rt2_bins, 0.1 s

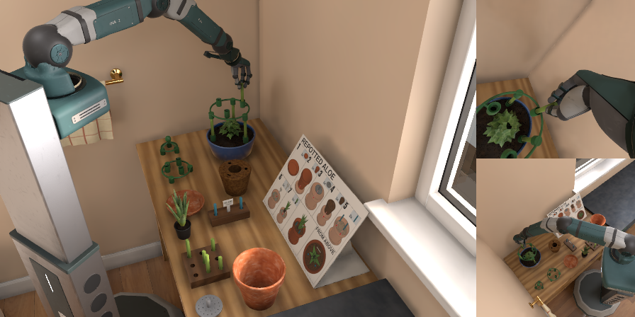R 781 -75 301, -3 -3 -100, 100 -8 -3, 5, tips 15 35 124, 22 55 125, 4 56 125. Base. Camera -568 -1023 1164, 65 47 -60, 57 -82 -3

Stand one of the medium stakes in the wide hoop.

0 128 128 131 128 128 128 235 128 127 128 128 130 127 128 131 128 128 128 128
